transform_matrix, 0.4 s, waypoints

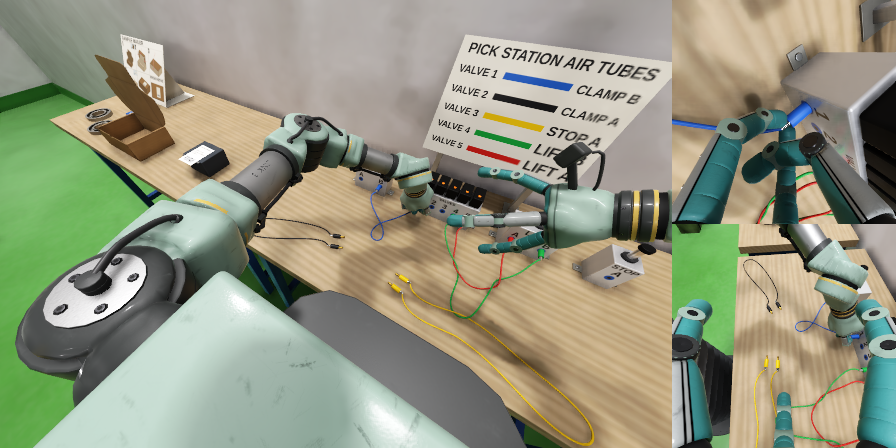R 437 -31 317, 9 81 -58, 83 -38 -40, 142, tips 0 -82 147, 71 41 147, -71 41 147. L 668 81 49, 46 -15 -88, 89 8 45, 15, tips 0 -28 102, 9 0 145, -9 -1 146. Base. Head 33 52. Camera 92 40 615, 52 33 -79, 54 -84 0
right matrix: 0.545 0.833 0.093 0.437 0.449 -0.384 0.807 -0.031 0.708 -0.398 -0.584 0.317; gripper: 0.142; thumb: 0.000 -0.082 0.147; index: 0.071 0.041 0.147; middle: -0.071 0.041 0.147
left matrix: -0.007 0.889 0.458 0.668 0.986 0.084 -0.147 0.081 -0.169 0.451 -0.877 0.049; gripper: 0.015; thumb: 0.000 -0.028 0.102; index: 0.009 0.000 0.145; middle: -0.009 -0.001 0.146
base: 0.000 0.000 0.000
head: 0.569 0.905

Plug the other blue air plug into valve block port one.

right matrix: 0.544 0.834 0.093 0.436 0.450 -0.384 0.806 -0.031 0.708 -0.397 -0.584 0.318
left matrix: -0.007 0.889 0.457 0.667 0.985 0.084 -0.149 0.081 -0.170 0.449 -0.877 0.050; gripper: 0.026; thumb: 0.000 -0.028 0.100; index: 0.017 -0.004 0.144; middle: -0.017 -0.005 0.145
